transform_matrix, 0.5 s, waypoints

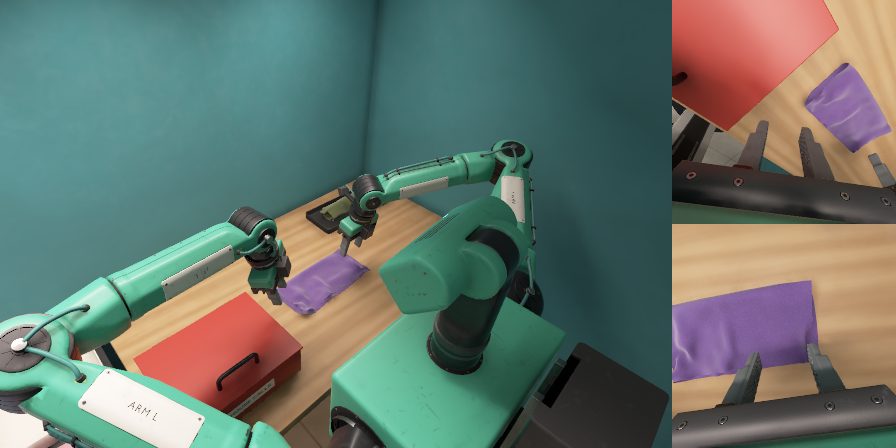R 513 -272 99, 19 3 -98, 3 -100 -3, 53. L 450 29 178, -1 -23 -97, 62 -76 17, 36. Base. Camera -63 374 841, 56 -56 -61, -69 -72 3
right matrix: 0.981 0.030 0.192 0.513 0.024 -0.999 0.033 -0.272 0.193 -0.027 -0.981 0.099; gripper: 0.053
left matrix: 0.782 0.623 -0.011 0.450 0.605 -0.763 -0.227 0.029 -0.150 0.171 -0.974 0.178; gripper: 0.036
base: 0.000 0.000 0.000

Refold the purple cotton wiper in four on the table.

right matrix: 0.946 0.031 0.324 0.527 0.031 -1.000 0.003 -0.210 0.324 0.008 -0.946 0.099; gripper: 0.057
left matrix: 0.346 0.938 -0.007 0.407 0.852 -0.317 -0.418 0.165 -0.394 0.138 -0.909 0.189
